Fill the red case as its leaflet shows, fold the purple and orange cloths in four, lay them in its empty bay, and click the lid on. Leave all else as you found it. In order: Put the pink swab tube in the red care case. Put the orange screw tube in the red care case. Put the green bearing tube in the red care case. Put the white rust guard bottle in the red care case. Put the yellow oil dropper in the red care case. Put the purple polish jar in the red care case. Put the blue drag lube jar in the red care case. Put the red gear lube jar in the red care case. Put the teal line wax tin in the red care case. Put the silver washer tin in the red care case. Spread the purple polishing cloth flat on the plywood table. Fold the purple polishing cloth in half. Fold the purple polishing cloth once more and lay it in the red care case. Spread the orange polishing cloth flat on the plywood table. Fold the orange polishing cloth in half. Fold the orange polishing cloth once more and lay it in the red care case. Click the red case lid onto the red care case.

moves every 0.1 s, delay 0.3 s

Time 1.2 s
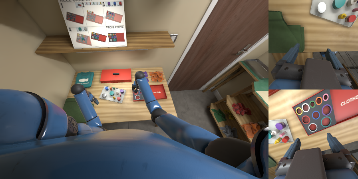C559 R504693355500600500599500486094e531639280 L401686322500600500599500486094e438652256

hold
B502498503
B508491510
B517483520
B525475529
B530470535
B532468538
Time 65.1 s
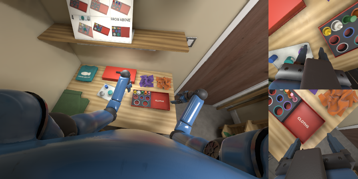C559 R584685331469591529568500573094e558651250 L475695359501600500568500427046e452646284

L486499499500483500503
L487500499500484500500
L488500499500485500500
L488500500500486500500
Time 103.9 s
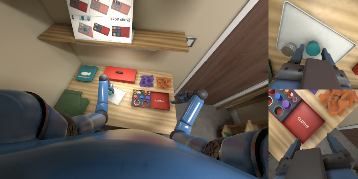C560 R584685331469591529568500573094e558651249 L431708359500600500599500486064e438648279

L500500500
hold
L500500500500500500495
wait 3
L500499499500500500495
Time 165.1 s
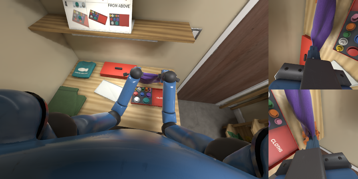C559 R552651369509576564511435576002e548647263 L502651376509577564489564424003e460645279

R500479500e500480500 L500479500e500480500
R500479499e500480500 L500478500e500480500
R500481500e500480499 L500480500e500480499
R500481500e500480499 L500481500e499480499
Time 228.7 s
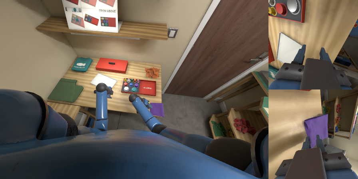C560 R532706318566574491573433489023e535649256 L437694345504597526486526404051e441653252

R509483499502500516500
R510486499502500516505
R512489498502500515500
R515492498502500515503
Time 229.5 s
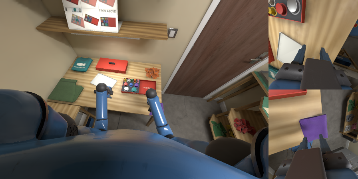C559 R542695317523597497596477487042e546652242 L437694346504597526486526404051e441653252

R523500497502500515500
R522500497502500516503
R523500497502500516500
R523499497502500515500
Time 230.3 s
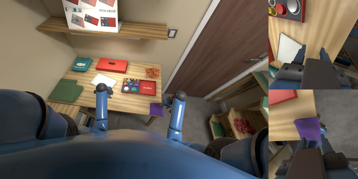C559 R562694314474597503596526486051e549653239 L437694346503597526486526404051e441653252

R513506498502500515500
R511508499502500516500
R509510499502500516500
R507511500502500515500
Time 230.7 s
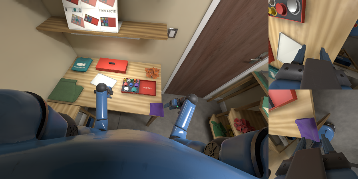C559 R569696313452587507586549488055e553652243 L437694346503597526486526404051e441653252

R506511500502500515500
R505512499502500516500
R506512499502500516500
R506511500502500515500
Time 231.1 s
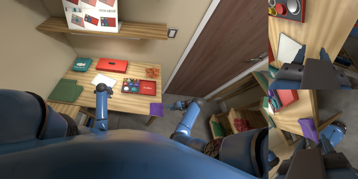C559 R572701313432573509572569490055e559651248 L437694346503597526486526404051e441653252

R505509500502500513500
R505508499502500511500
R504505499501501508500
R502503500501501505500
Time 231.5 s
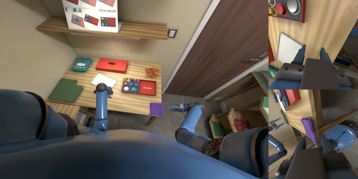C559 R574706313417554511554584492055e568648254 L437694346503597526486526404051e441653252

hold
hold
hold
R497502500
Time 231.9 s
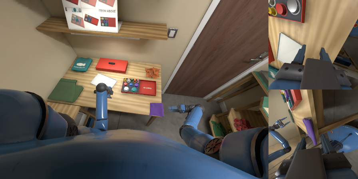C559 R575707313412547513546589494055e573646257 L437694346503597526486526404051e441653252

R493504500
R488505501
R485507502
R482509502
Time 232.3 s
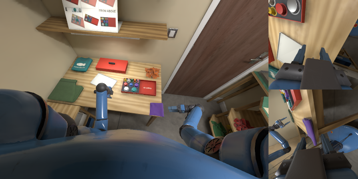C559 R574708313413547513546588494055e572647256 L437694346503597526486526404051e441653252

R479509501
R481508502500500500500
R484507501
R489506501
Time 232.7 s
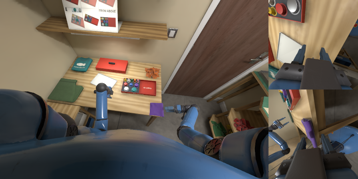C559 R566712314413547513547588494055e568648255 L437694346503597526486526404051e441653252

R493503501
R497501500
hold
R500500500
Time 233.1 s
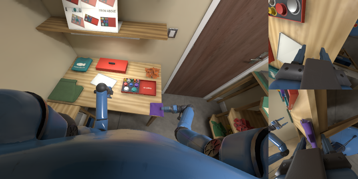C559 R561714314413547512547588494055e566649254 L437694346503597526486526404051e441653252

hold
R500500500500500500460
R500500500500500500460
R500499500500500500460
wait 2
R500500500500500500460
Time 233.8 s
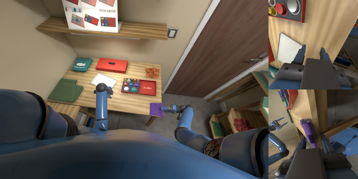C559 R561715314413547513547588494055e566649254 L437694346503597526486526404051e441653252

R500500500500500500472
hold
hold
hold
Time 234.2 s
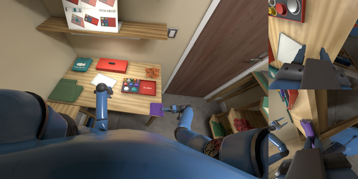C559 R561715314413547513547588494015e566649254 L437694346503597526486526404051e441653252

hold
hold
hold
hold
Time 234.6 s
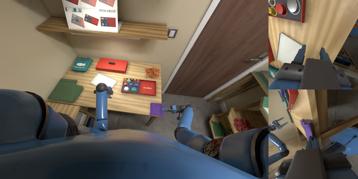C559 R561714314413547513546588494004e566649254 L437694346503597526486526404051e441653252

R498497500499500498500
R496492501499500496500
R494486501499500493500
R491481502499500491500
R488477502499500490500
R487475503499500489500
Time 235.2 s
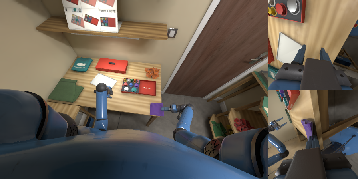C560 R559711315416552512552585492003e561650251 L437694346503597526486526404051e441653252

R486474505498500488500
R484475507498500488500
R483476507499499489500
R483476507499499489500
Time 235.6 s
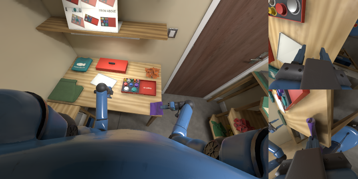C559 R554701316426567511566574490003e554652244 L437694346503597526486526404051e441653252

R482477508498500489500
R482477508498500489500
R482478510499500489500
R481480512499500490500
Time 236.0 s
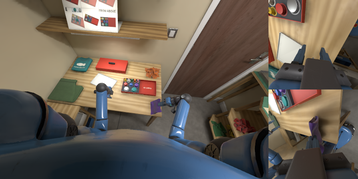C559 R546690320439579508578561489003e551652241 L437694346503597526486526404051e441653252

R479483515499500491500
R478487518499500492500
R478491521499500494500
R479494522499500495500
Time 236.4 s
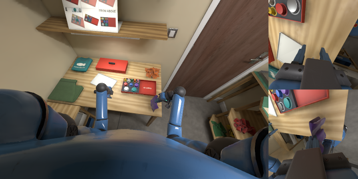C559 R537681325453588507587548488003e550652246 L437694346503597526486526404051e441653252

R479495523499500495500
R478495523500500495500
R478496523500500496500
R479496522500500496500
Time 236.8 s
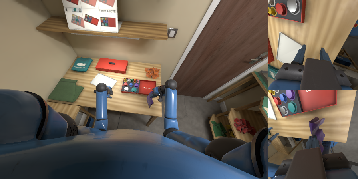C560 R528678335461592505591540487003e549650256 L437694346503597526486526404051e441653252

R482496520500500496500
R485496517500500497500
R489497512500500498500
R492498508500500498500
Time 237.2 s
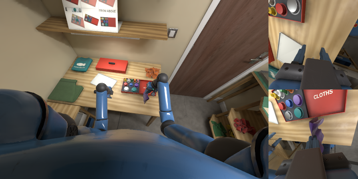C560 R519677344467594505593534487003e545647266 L437694346503597526486526404051e441653252

hold
R499499501
hold
hold
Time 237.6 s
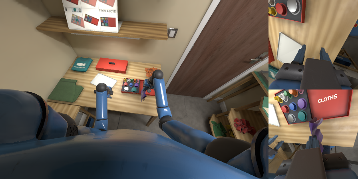C560 R515676348469595504594531487003e543645270 L437694346503597526486526404051e441653252

hold
hold
hold
hold
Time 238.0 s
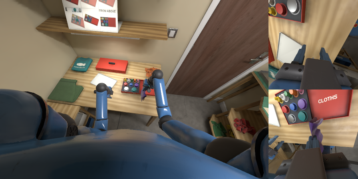C559 R515676348469595505594531487003e543645270 L437694346503597526486526404051e441653252

hold
hold
hold
hold
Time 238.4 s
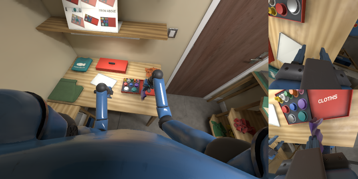C559 R515676348469595505594531487003e543645270 L437694346503597526486526404051e441653252

hold
hold
hold
hold
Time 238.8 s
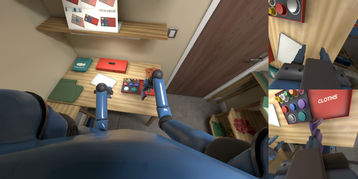C560 R515676348469595504594531487003e543645270 L437694346503597526486526404051e441653252

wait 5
B502500500
B503500500
B505500500
B506500500
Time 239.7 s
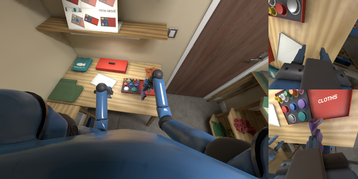C559 R515676348469595505594531487003e543645271 L437694346503597526486526404051e441653252

B507500500
B507500500
B507500500
B508500500
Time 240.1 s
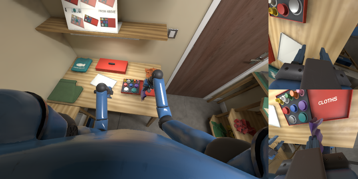C560 R515676348469595505594531487003e543645270 L437694346503597526486526404051e441653252

B509500500
B510500500
B510500500
B510500499
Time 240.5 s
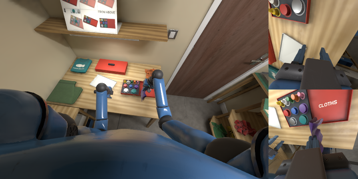C559 R515676348469595505594531487003e543645271 L437694346503597526486526404051e441653252

B510500499
B511500500
B511499501
B510499500
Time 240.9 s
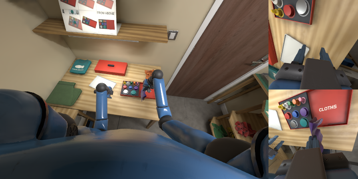C560 R515676348469595504594531487003e543645270 L437694345503597526486526404051e441653252

B510500500
B510501500
B510500500
B509500499
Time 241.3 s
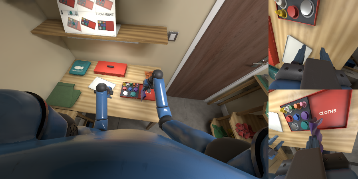C560 R515676348469595504594531487003e543645270 L437694346503597526486526404051e441653252

B508500500
B507500500
B506500500
B506500500
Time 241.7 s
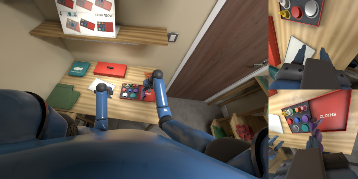C560 R515676348469595504594531487003e543645270 L437694345503597526486526404051e441653252

B505500500
B504500500
B503500500
hold
